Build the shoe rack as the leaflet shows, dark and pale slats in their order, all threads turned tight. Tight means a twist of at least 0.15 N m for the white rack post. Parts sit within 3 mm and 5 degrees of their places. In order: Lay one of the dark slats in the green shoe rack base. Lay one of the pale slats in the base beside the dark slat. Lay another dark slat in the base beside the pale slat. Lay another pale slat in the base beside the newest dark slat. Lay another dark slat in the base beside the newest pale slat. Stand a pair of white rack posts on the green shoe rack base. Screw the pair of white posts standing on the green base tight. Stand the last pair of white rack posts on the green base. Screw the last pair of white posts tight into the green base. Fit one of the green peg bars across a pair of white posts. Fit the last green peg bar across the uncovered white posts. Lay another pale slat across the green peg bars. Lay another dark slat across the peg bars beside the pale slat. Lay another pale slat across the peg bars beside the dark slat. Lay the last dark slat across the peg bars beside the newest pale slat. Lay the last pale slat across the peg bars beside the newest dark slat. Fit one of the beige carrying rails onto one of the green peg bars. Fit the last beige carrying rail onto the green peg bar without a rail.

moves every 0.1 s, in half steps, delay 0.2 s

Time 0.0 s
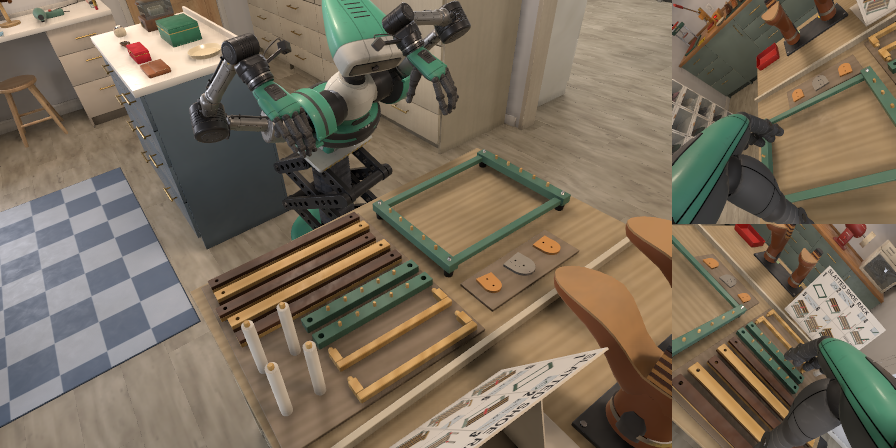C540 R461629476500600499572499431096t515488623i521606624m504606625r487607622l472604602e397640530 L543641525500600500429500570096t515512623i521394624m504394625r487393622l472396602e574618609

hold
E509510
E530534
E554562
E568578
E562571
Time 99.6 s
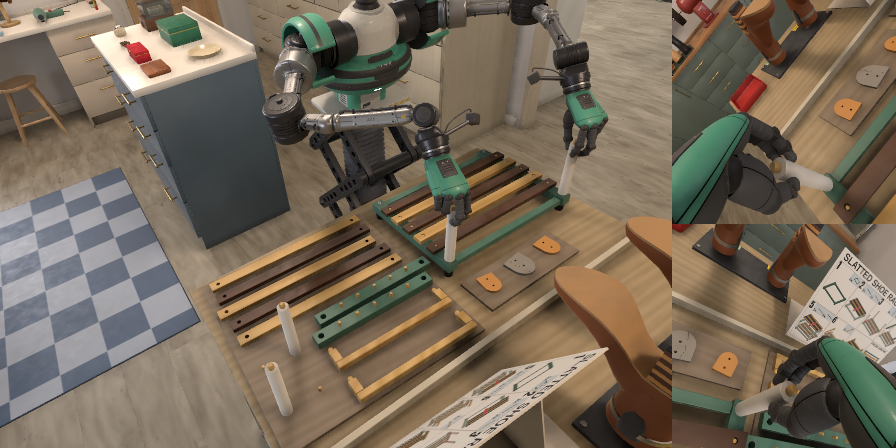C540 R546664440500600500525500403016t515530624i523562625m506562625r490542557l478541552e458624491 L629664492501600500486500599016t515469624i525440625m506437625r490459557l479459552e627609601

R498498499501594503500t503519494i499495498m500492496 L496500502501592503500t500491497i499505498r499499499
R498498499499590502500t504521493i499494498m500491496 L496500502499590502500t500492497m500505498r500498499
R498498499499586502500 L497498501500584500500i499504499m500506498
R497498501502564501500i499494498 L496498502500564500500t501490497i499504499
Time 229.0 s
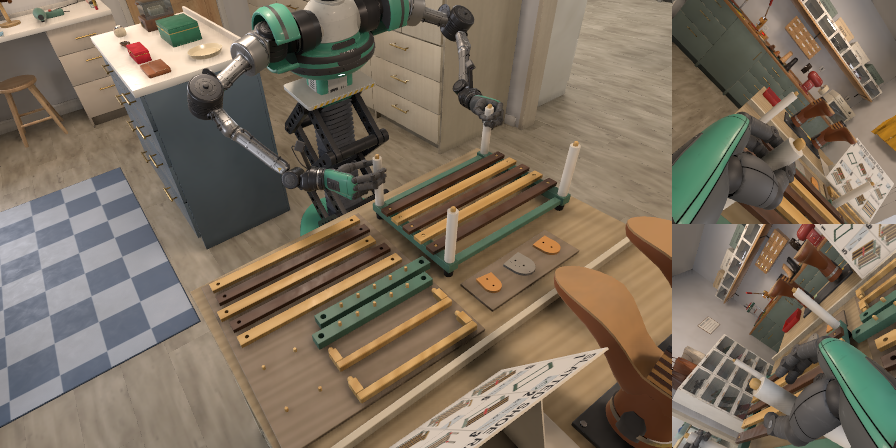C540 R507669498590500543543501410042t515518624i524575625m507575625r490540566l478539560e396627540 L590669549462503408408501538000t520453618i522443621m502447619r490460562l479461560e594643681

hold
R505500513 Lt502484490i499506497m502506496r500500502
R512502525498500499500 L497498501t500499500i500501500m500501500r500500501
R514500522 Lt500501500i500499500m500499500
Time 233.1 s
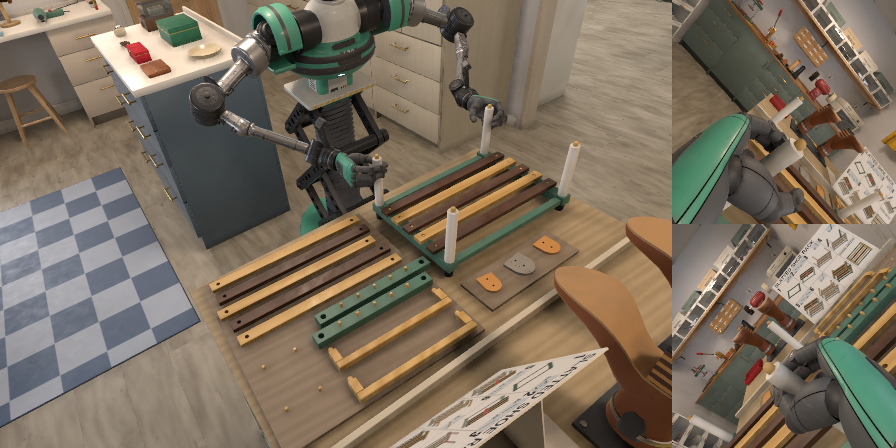C540 R513669500599503489489498401000t519546618i523558622m505553620r490543565l478539560e395634543 L590669549465503406406500535042t515482624i523425625m506425625r490460566l479461560e594644681

R499498502
hold
Rt502519488i499492497m500494496r500499501
Rt500503498i500499499m500499499r500500501 L499500502
Rt500499500i500501500m500501500
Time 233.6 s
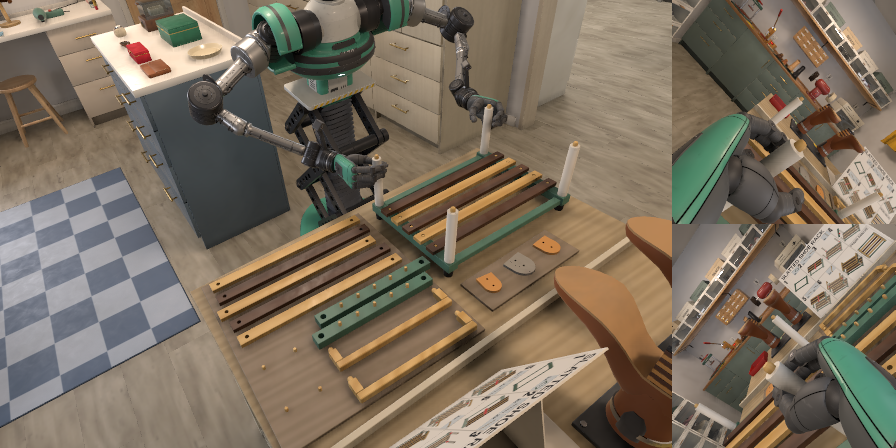C540 R513669501600504499500497400000t520546618i523558622m505554620r490542565l478539560e393633544 L590669549465503407406500535042t515482624i523425625m506425625r490460566l479461560e594644681

Rt500499500i500501500m500501500 Lr500500499
R498498503t500499500i500502501m500501500
Rt500499499i500502500m500502499
Rt498485504i500511502m500511502r500499500 L501498503
R497500501t496474505i501519502m501520503r500498500
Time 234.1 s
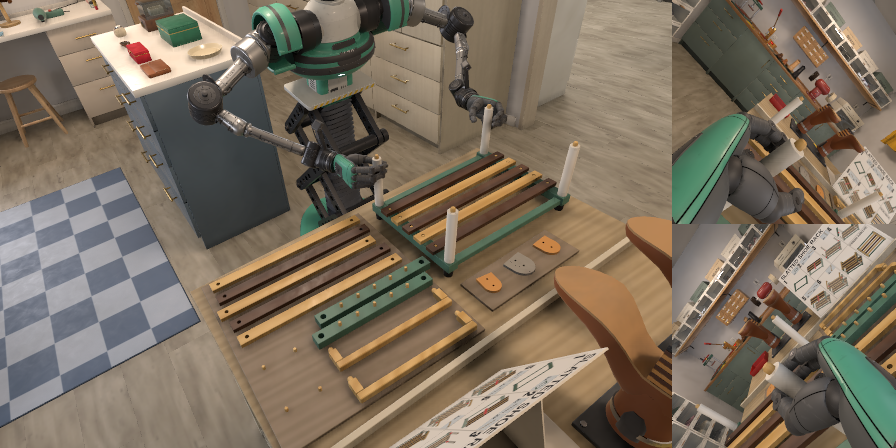C540 R512669501600503500500497400000t519543618i524561623m505557621r490542565l478539560e393633544 L590669549465503407406500535042t515482624i523425625m506425625r490460566l479461560e594644681

R496500499t497479505i500516502m502520504r500498501 L501498503
R496500499t498489502i500506501m502509502 L501500506
R490500501t499497501i500498501m501500501 L503500509
R483498501 L506498516
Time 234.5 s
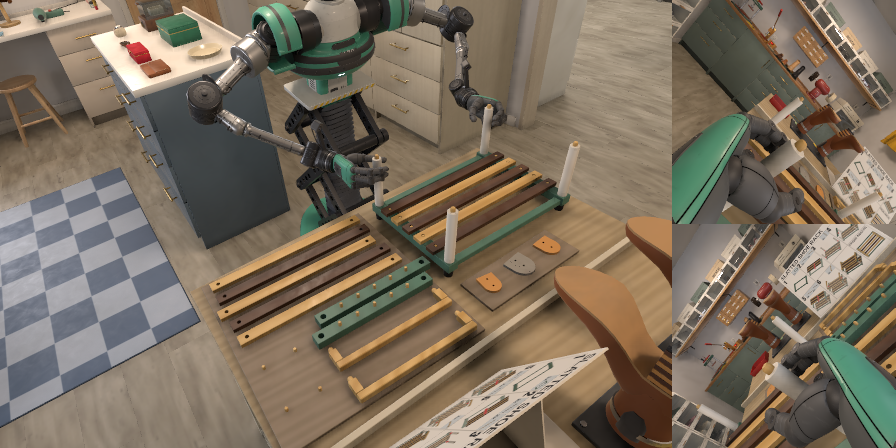C540 R512669501600503500500497400042t516520624i524579625m506577625r490540566l478539560e393633544 L590669549465503407406500535042t515482624i523425625m506425625r490460566l479461560e594643681

R479492495501492506500 L510492517506508499500
R486474486502476518500 L517480507517528492500
R493466481503468528500 L520474499525540488500
R497476486501474527500 L516482498522530488500
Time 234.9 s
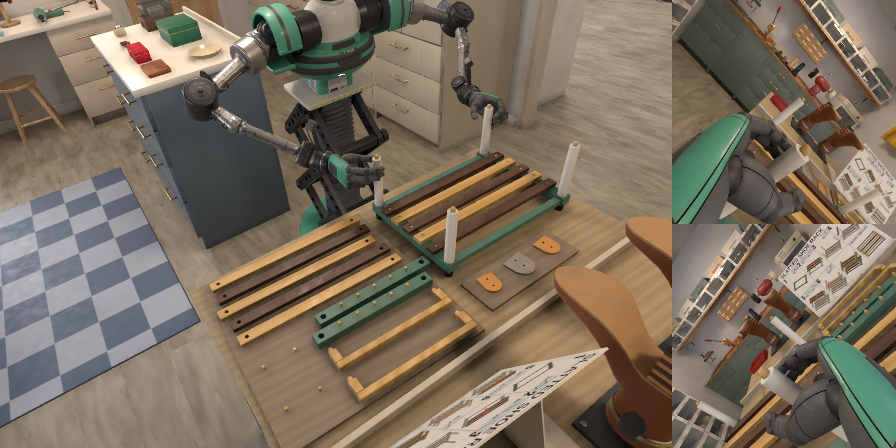C540 R508668500600506504504498400042t515519624i524576626m506575625r490540566l478539560e390631546 L591668552460506409408500540042t515482624i523425625m506425625r490460566l479461560e594640684

R497486493497484522500t500499500 L507488500518518491500
R499486497496488517500 L503488499514514490500
R501486498494490516500 L501486498514512490500
R502488497494490516500 L501488498513512492500
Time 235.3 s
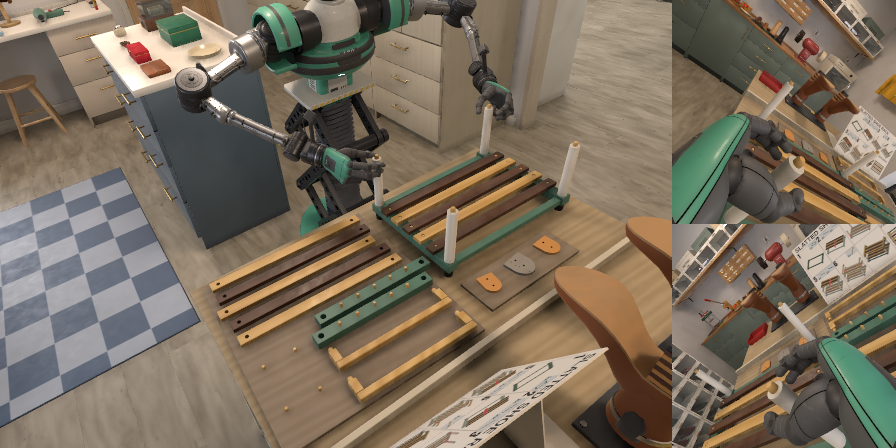C540 R508664499595524521521501402042t515519624i524576626m506575625r490540566l478539560e387624547 L593665552444523421419500558042t515482624i523425625m506425625r490460566l479461560e596632685

R502488497496490517500 L501486498513512492500
R503482499492484523500e498508503 L501484498517516485500e502490497
R504474501488480533500e503508499 L502474497526522476500e511474488
R504472501483478539500 L502472494533524469500
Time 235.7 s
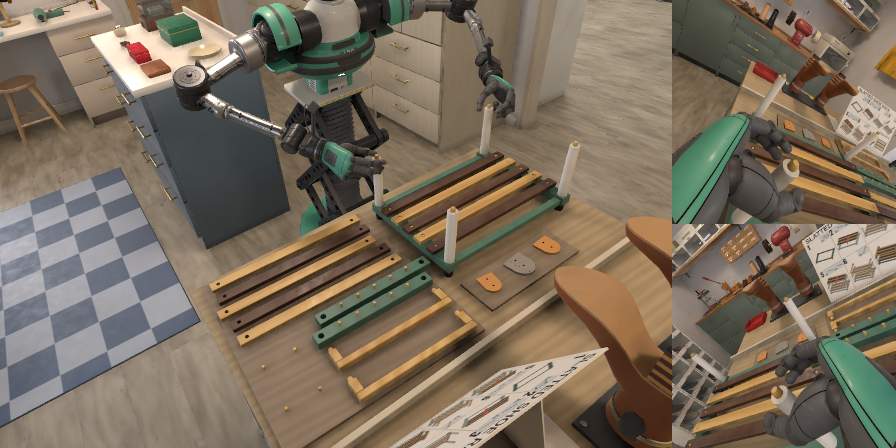C540 R508661498589537527528501404042t515518624i524576626m506575625r490540566l478539560e386623547 L593663552438535430425500566042t515482624i523425625m506425625r490460566l479461560e598628684

R507464497477478545500 L500462493536526461500
R506468502474478553500 L497468493539524456500
R509464501470482555500 L498460492540520452500
R509464501468484555500 L496462492540518447500
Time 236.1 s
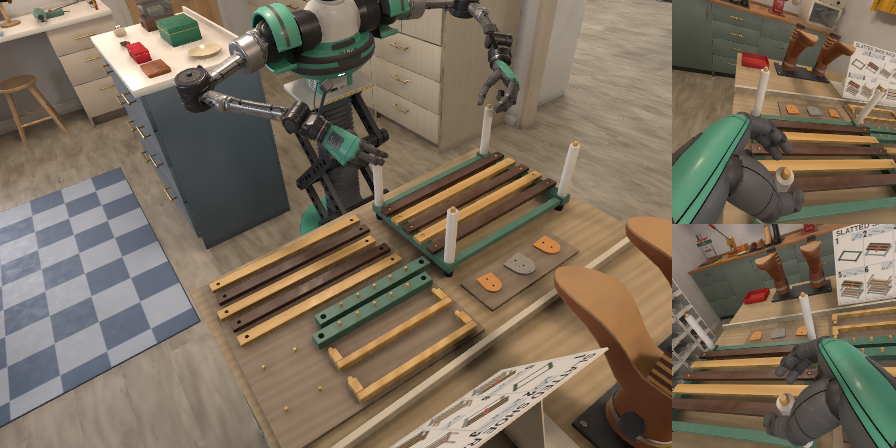C540 R508656499568566533544500410042t515518624i524576626m506575625r490540566l478539560e389623545 L593657552441565453438500579042t515482624i523425625m506425625r490460566l479461560e600624680

R507466504468488555500 L492464494540514445500
R508468506465492556500 L490466493538508444500
R510470507465496556500e574480461 L490468493538502444500e509480419
R508472506467500553500 L489470495536498447500
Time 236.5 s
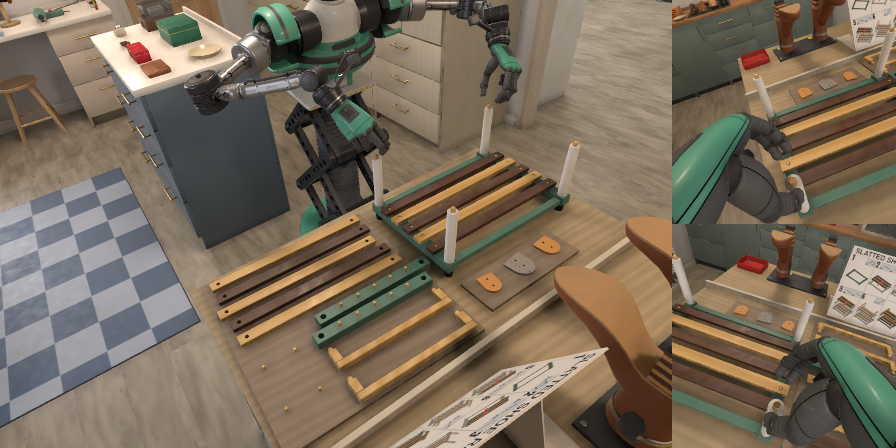C540 R508650498531593519553500415042t515518624i524576626m506575625r490540566l478539560e399623537 L593651551469593481448500585042t515482624i523425625m506425625r490460566l479461560e603623667

R505482503478502533500 L492480497522498467500
hold
hold
R498500503
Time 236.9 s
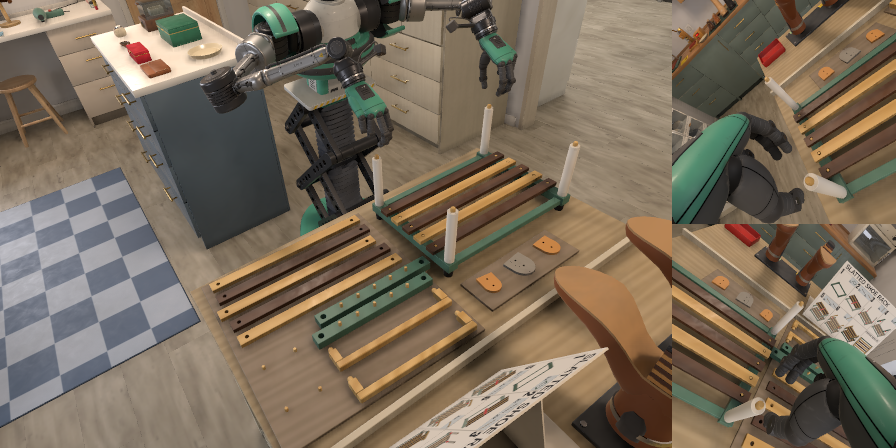C540 R509645498501600501552500415042t515518624i524576626m506575625r490540566l478539560e412619530 L593646551500600500447500585042t515482624i523425625m506425625r490460566l479461560e603620652

hold
hold
hold
R501500503 L501500503
hold
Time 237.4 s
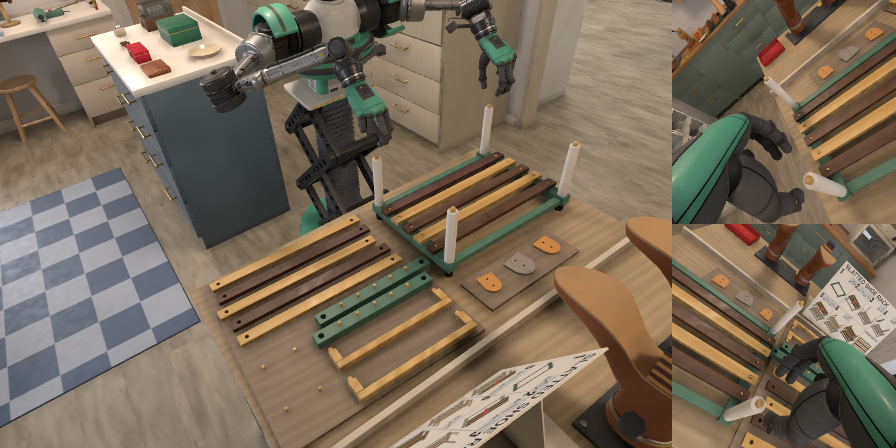C540 R509645499501600501553500415042t515518624i524576626m506575625r490540566l478539560e413619530 L592646551500600500447500585042t515482624i523425625m506425625r490460566l479461560e603620652

hold
hold
R488500499500498500500t500501500i500499500 L494508491501500498500t500498500i500502500m501502500
R473500497500496500500m500499500 L487520477501498498500t500497500i500501500m501501500
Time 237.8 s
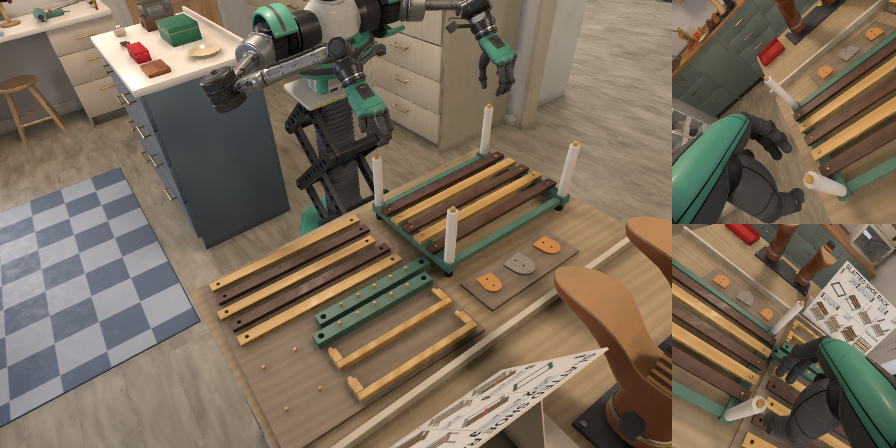C540 R509645499501600501553500415042t515518624i524576626m506575625r490540566l478539560e413619530 L593646551500600500447500585042t515482624i523425625m506425625r490460566l479461560e603620652

R454502493500492500500 L476536460500496500500t501485497i500507499m500506498r500500498l500499498
R439506490498490499500 L469548446500496500500t500497500i500503500m500502500r500500501l500499500
R438520492498490499500 L463554437498496499500t500492499i500505500m500505500r500500499l500500499
R444536494500492500500 L462558434498494499500t499505502i500499501m500499502r500500501l500500501
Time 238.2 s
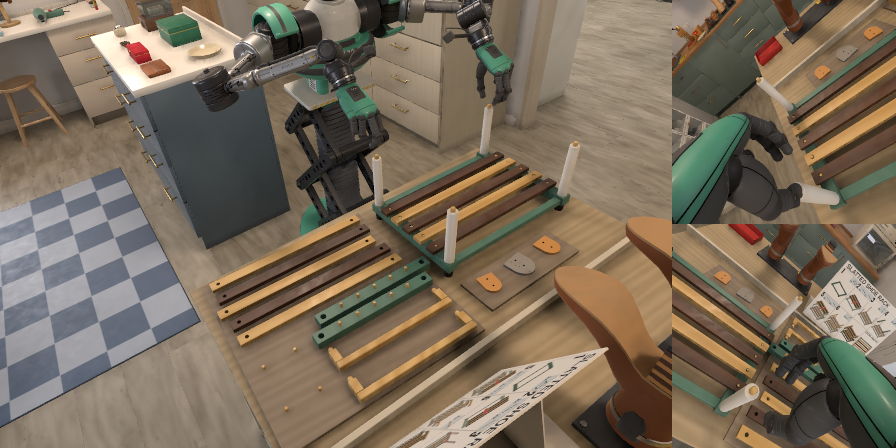C540 R502646498501600501556500417041t515519624i524575626m506574625r490540566l478539560e407619533 L589652545500600500445500584029t516473623i523429625m506429624r490460565l479461559e602621647

R457554495500494500500 L462560434498494499500t500496500i500502500m500502500r500500499l500501500e476520431
R466566497500496500500 L464560432498494499500t500505501i500498500m500498500r500500501l500500501e471518432
R468574498500496500500 L462558431498494499500m500499500e466522432
R469574496500496500500 L462558431498494499500e461524433
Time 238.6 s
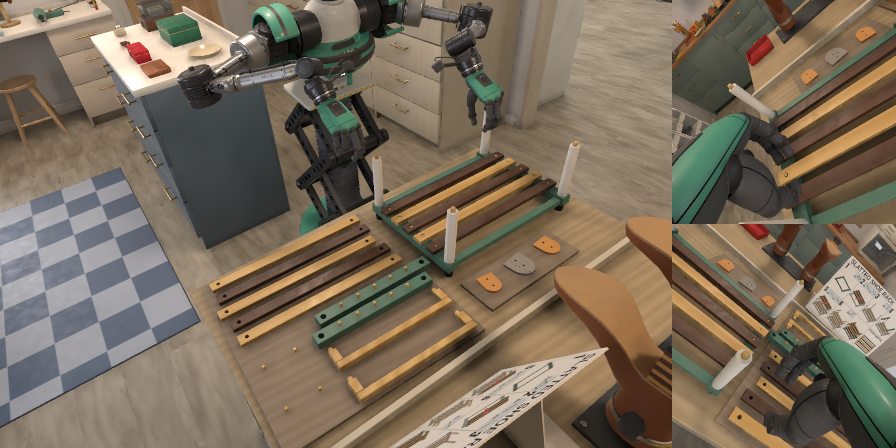C540 R491655497501600500561499421040t515519624i524575626m506574625r490540566l478539560e395619540 L580664531500600500442500582027t515473624i523431625m506430625r490460565l478461559e598627633

R471576497500494500500 L461560433497494501500e455524434
R472570498 L464556432497494501500
R474566499500496500500 L469556443498494499500
R479558498 L475552454
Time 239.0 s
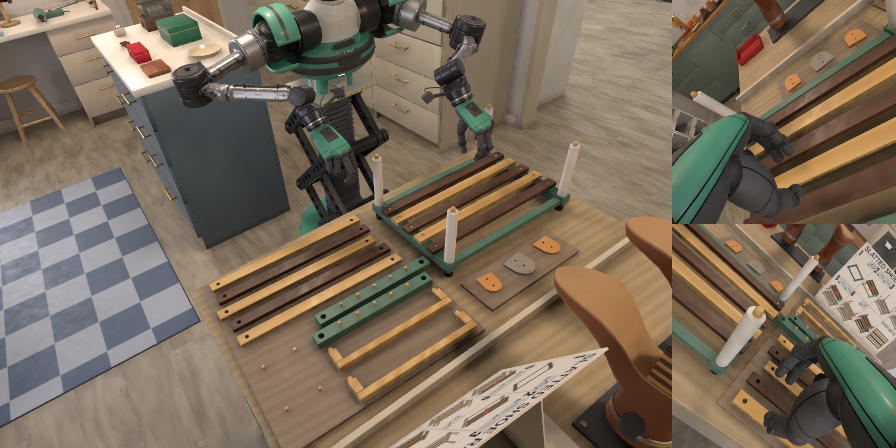C540 R484671496501600500564499423040t515519624i524575626m506574625r490540566l478539560e388620545 L572677516500600500438500579033t515477624i523429625m506429625r490460566l478461560e589631618

R488542499 L484540470498498499500
R496526499 L493526486
hold
R499502502 L500502500
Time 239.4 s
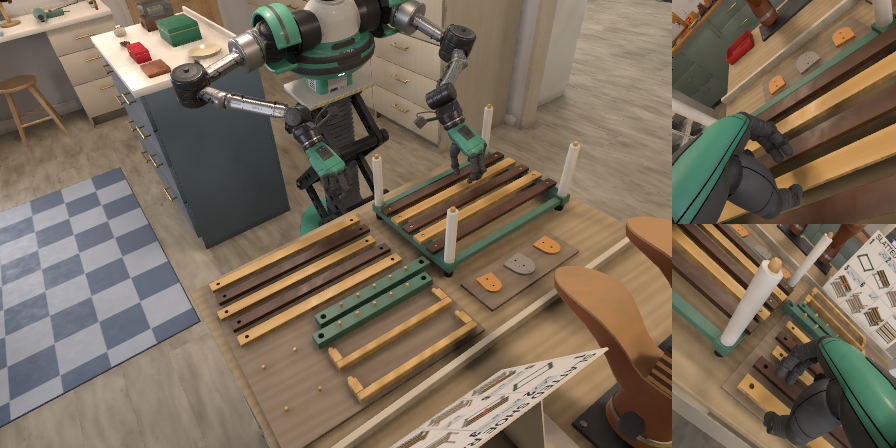C540 R480683496501600500565499424040t515519624i524575626m506574625r490540566l478539560e386621547 L567687507500600500436500577034t515477624i523429625m506429625r490460566l478461560e579635609

hold
hold
hold
hold
R503498499
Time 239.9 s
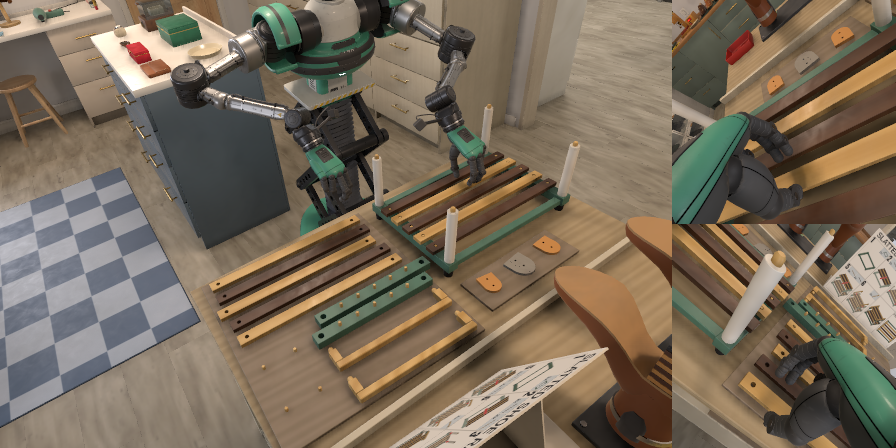C540 R480684496501600500565499424040t515519624i524575626m506574625r490540566l478539560e386621547 L566688507500600499436501577034t515477624i523429625m506429625r490460566l478461560e579636608

R503496499 L502498501
hold
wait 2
B501498499
B505491498
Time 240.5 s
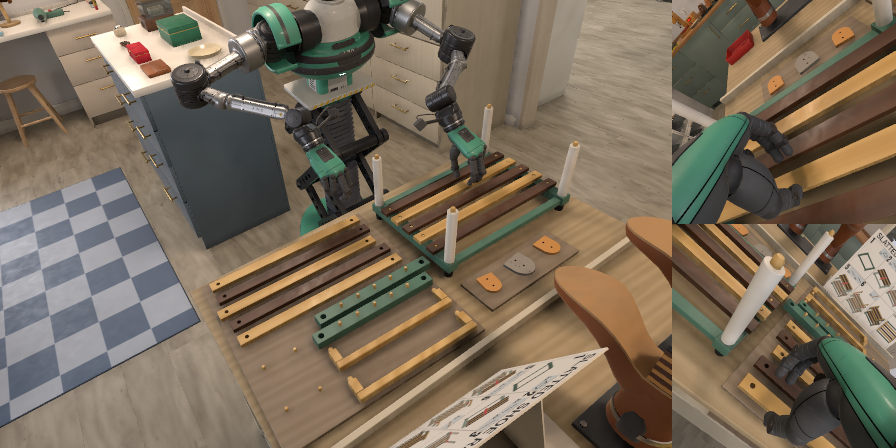C540 R481683496501600500565499424040t515519624i524575626m506574625r490540566l478539560e386621547 L567688507500600499436501577034t515477624i523429625m506429625r490460566l478461560e579636609

B510481495
R496504495501498498500 B514471492
B518462489
B522455487
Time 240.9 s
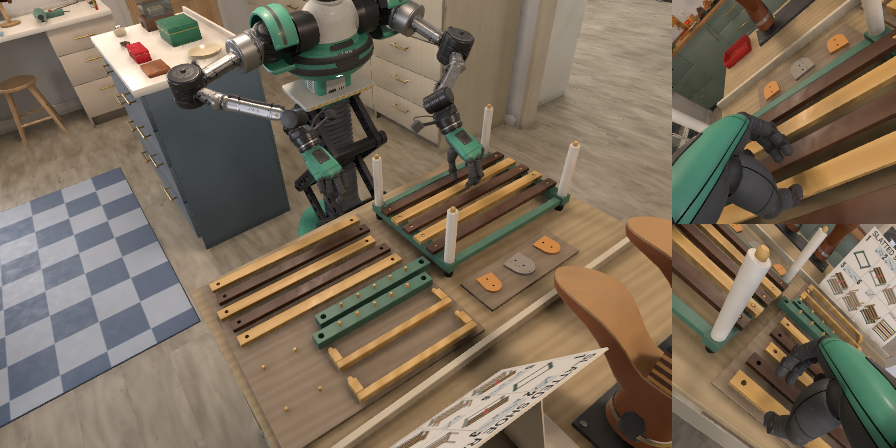C540 R477682491501600499564499423040t515519624i524575626m506574625r490540566l478539560e383621544 L563688502500600499437501578034t515477624i523429625m506429625r490460566l478461560e576636604

B526449486
B528445485
B529442484
B529440483
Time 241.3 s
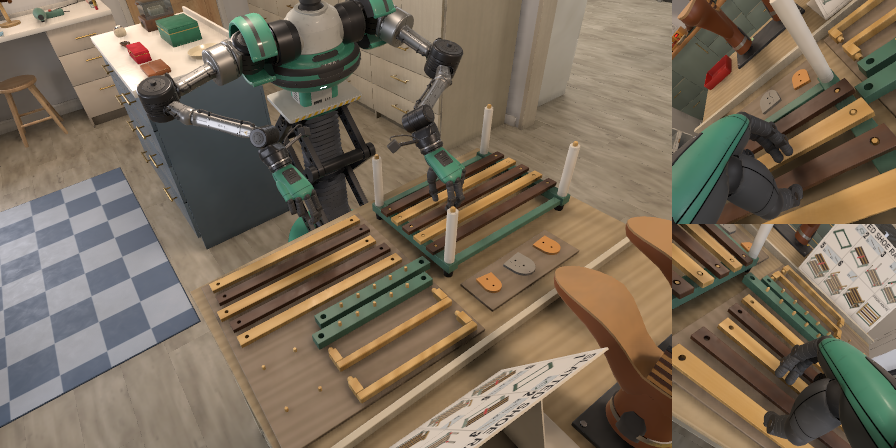C540 R458683472502600500561499421040t515519624i524575626m506574625r490540566l478539560e369621530 L545688479500600499440501580034t515477624i523429625m506429625r490460566l478461560e564636582

B529441483
B528443484
B526448485
B523453487
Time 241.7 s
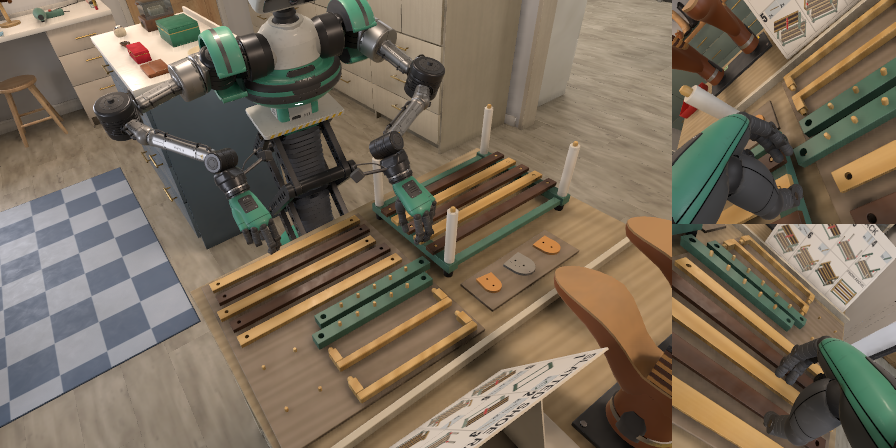C540 R434683448502600500557499418040t515519624i524575626m506574625r490540566l478539560e348621511 L521688450500600499444501583034t515477624i523429625m506429625r490460566l478461560e546636554

B519461489
B515469491
B511478494
B507488497
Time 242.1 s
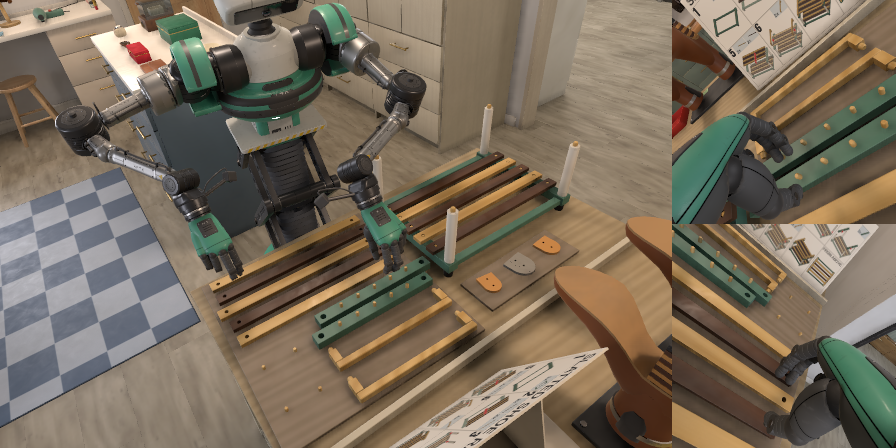C540 R416684431502600500554499416040t515519624i524575626m506574625r490540566l478539560e331621497 L503688430500600499448501585034t515477624i523429625m506429625r490460566l478461560e530636531

hold
hold
hold
hold
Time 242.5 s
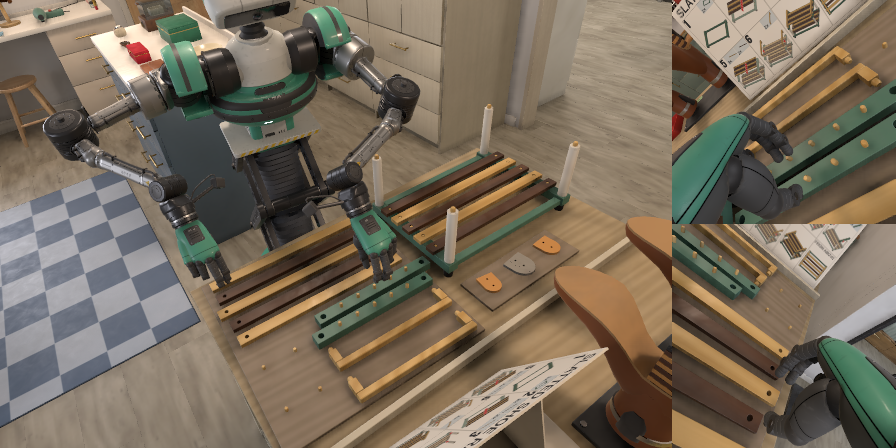C540 R412683427502600500554499416040t515519624i524575626m506574625r490540566l478539560e326621492 L499688426500600499448501586034t515477624i523429625m506429625r490460566l478461560e526636525

hold
hold
hold
hold
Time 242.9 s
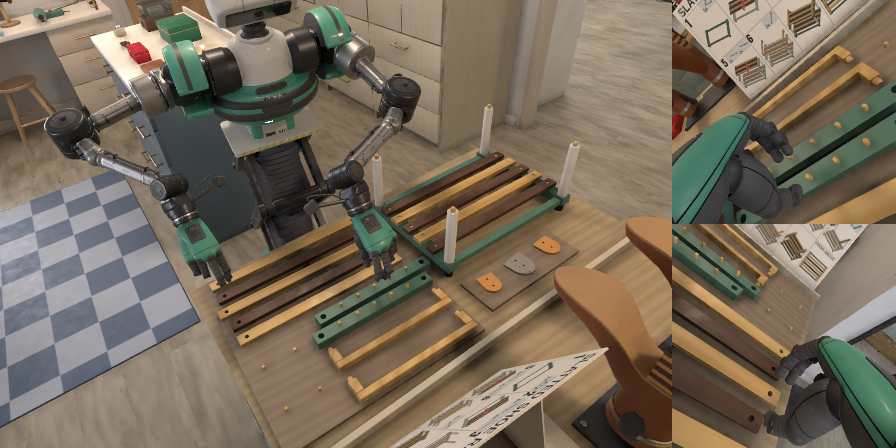C540 R412683428502600500554499416040t515519624i524575626m506574625r490540566l478539560e326621492 L499688426500600499448501586034t515477624i523429625m506429625r490460566l478461560e526636525

R499494502 L500504500
R497490501 L500510500
R498492499 L500518500
R498496499 L500520500
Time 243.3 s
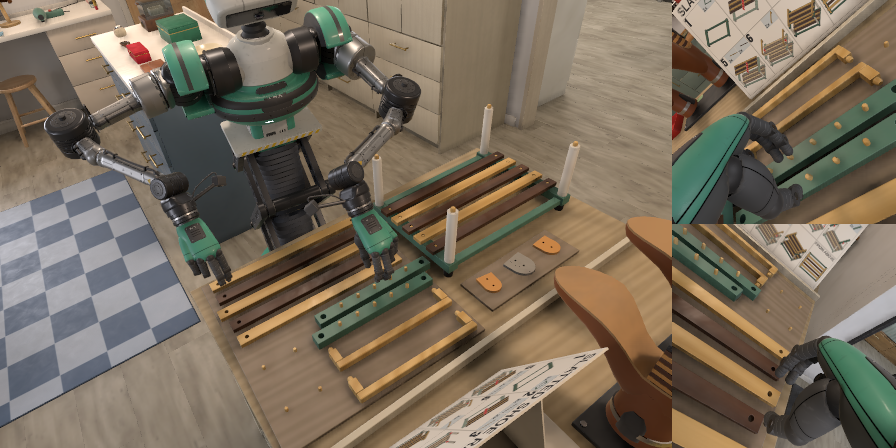C540 R412683428502600500554499416040t515519624i524575626m506574625r490540566l478539560e326621493 L499689426500600499448501586034t515477624i523429625m506429625r490460566l478461560e526636525

R498502499 L498516499
R499506502 L500510500
R499506502 L500504500500498500500
hold
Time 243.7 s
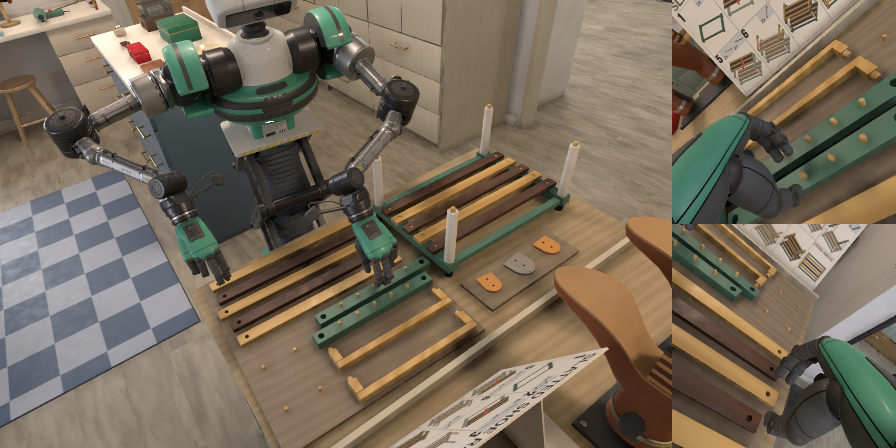C540 R412682428502600500554499416040t515519624i524575626m506574625r490540566l478539560e326620493 L499693426500600499448501586034t515477624i523429625m506429625r490460566l478461560e525638525

hold
hold
Le505488498
Le509470495
Le509458491
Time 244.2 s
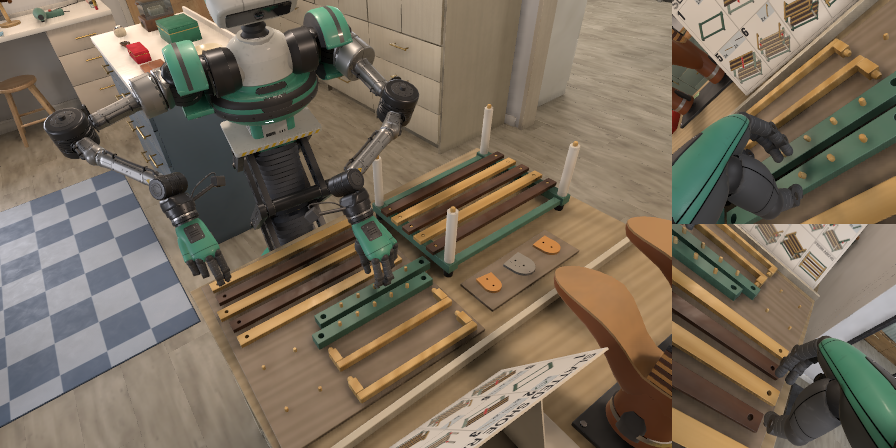C540 R412683428502600500554499416040t515519624i524575626m506574625r490540566l478539560e326620493 L499693426500600499448501585034t515477624i523429625m506429625r490460566l478461560e524638525

L502498501e507454490
Le504456491
Le500456491
hold
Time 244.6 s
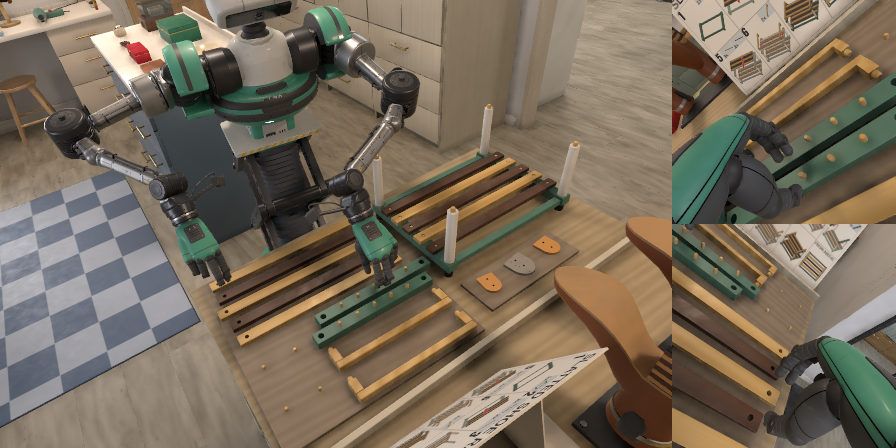C540 R412683428502600500554499416040t515519624i524575626m506574625r490540566l478539560e326621493 L499693426500600499448501585034t515477624i523429625m506429625r490460566l478461560e526630523

hold
hold
Le501494498
hold
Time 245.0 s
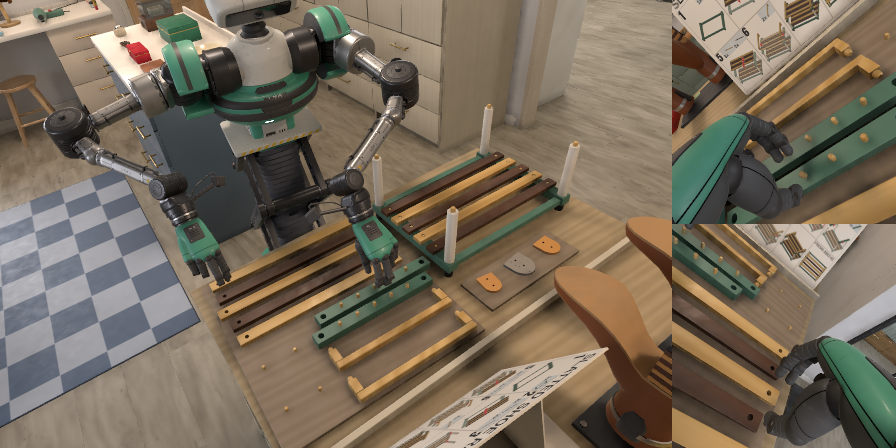C540 R412683428502600500554499416040t515519624i524575626m506574625r490540566l478539560e326620493 L499693426500600499448501585034t515477624i523429625m506429625r490460566l478461560e526625522

L500500500
L498510499
L496526500499502502500
L496534500
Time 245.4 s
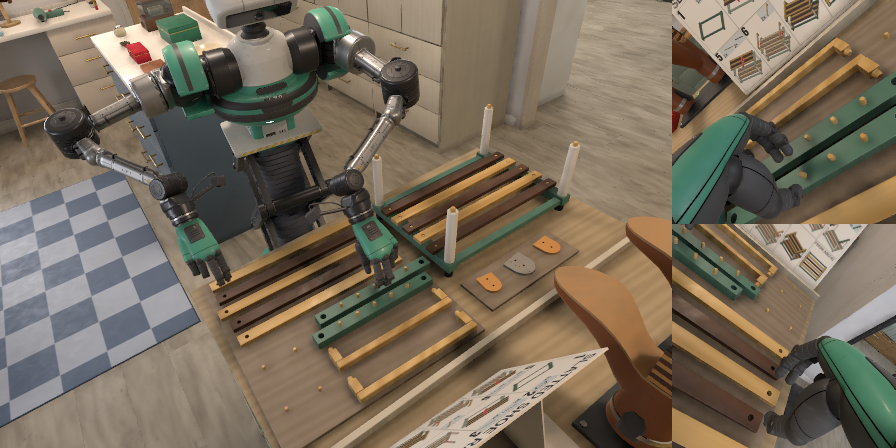C540 R412683428502600500554499416040t515519624i524575626m506574625r490540566l478539560e326621493 L499693426500600499448501585034t515477624i523429625m506429625r490460566l478461560e526624522

L499530502
L499522502
L500514500
L499510502
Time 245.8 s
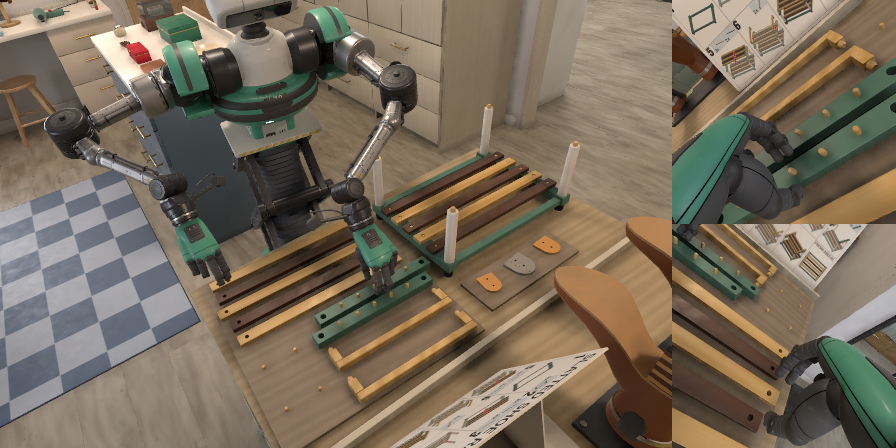C540 R412683428502600500554499416040t515519624i524575626m506574625r490540566l478539560e326621493 L498699426499600499448500586034t515477624i523429625m506429625r490460566l478461560e525628522

L497506505
L495508506
L494508508
L494508508
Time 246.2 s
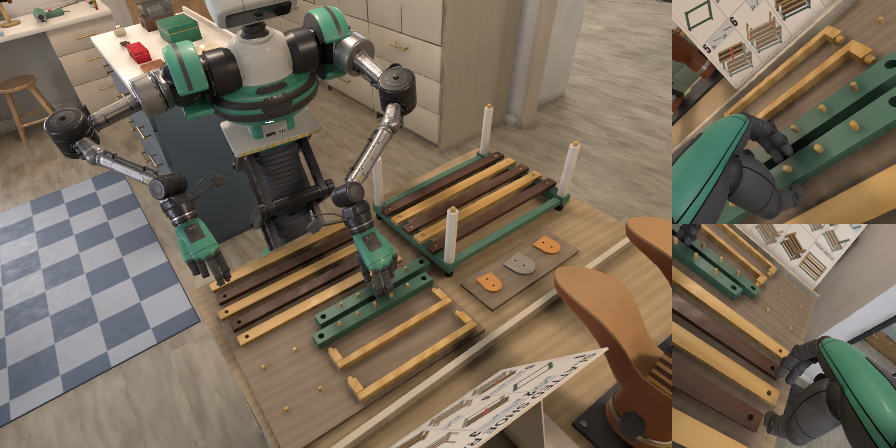C540 R412683428502600500554499416040t515519624i524575626m506574625r490540566l478539560e326621493 L498702426499600499448501586033t515477624i523429625m506429625r490460566l478461560e525629522

L496508509
L497506505m500499500
L498506504502500501500
hold
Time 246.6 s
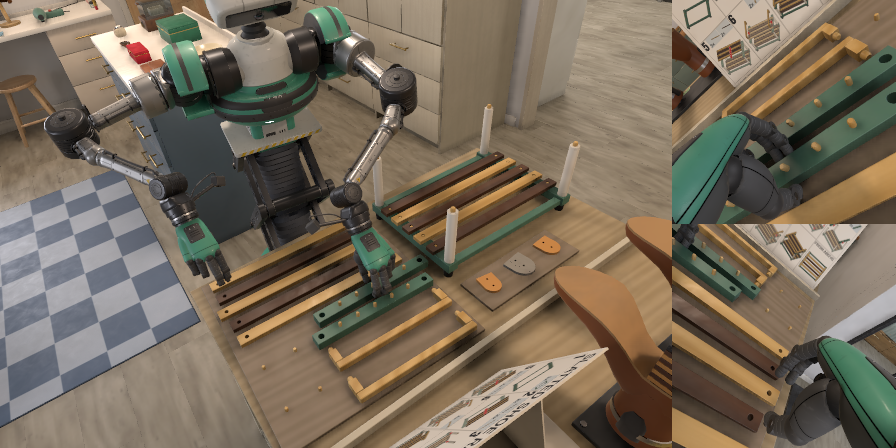C540 R412683428502600500554499416040t515519624i524575626m506574625r490540566l478539560e326621493 L497703428499600498448501586034t515477624i523428625m506428625r490460566l478461560e525629522

hold
Lm500502501
hold
L498504504m500503500
L497504505
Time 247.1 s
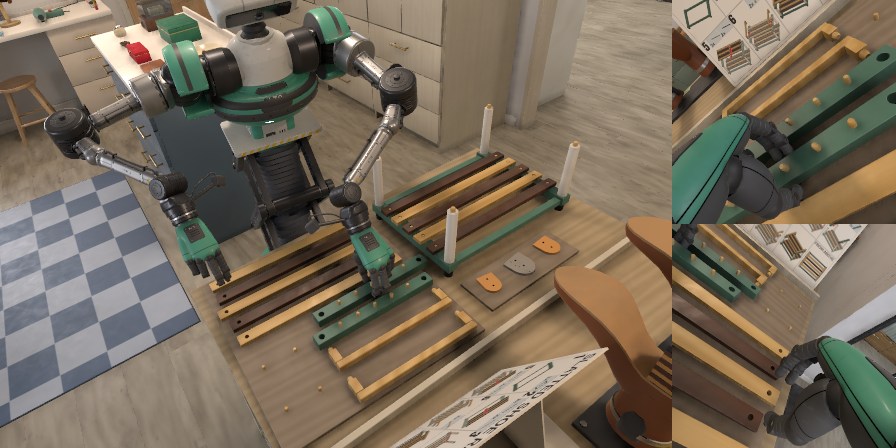C540 R412683428502600500554499416040t515519624i524575626m506574625r490540566l478539560e326621493 L497703428500600498448501586035t515478624i523428625m506427625r490460566l478461560e525629522

hold
L500506504m500502500
hold
hold
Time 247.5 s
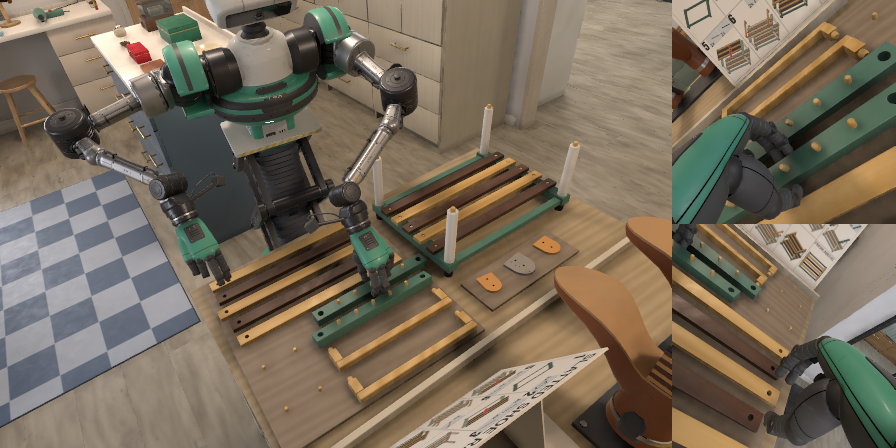C540 R412683428502600500554499416040t515519624i524575626m506574625r490540566l478539560e326621493 L497703429500600499448501586034t515478624i523428625m506429625r490460566l478461560e525629522

hold
Lm499499500
hold
L502502501
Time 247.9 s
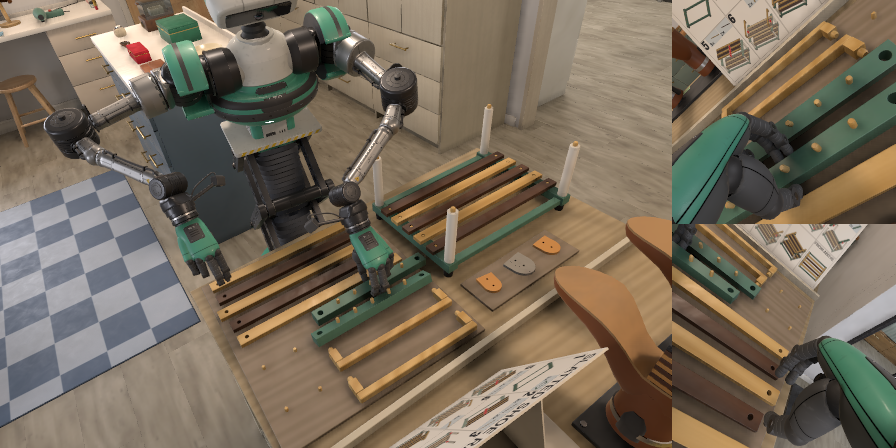C540 R412683428502600500554499416040t515519624i524575626m506574625r490540566l478539560e326621493 L496703429500600499448501586033t515478624i523428625m506431625r490460566l478461560e526630522

L503500499
Lm500499500
Lm500499501
Lm501499501
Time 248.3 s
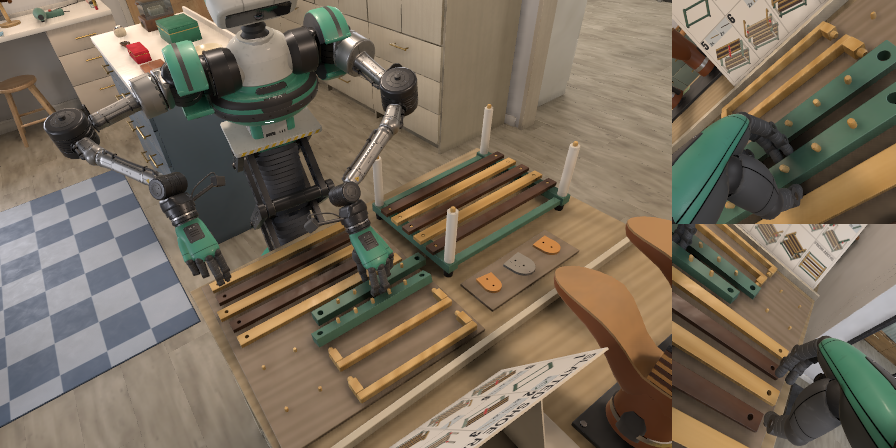C540 R412683428502600500554499416040t515519624i524575626m506574625r490540566l478539560e326621493 L496703429499600499448501586033t515478624i523428625m506430625r490460566l478461560e526629522

L500504500
L500506500
L500508500
Lm500499500
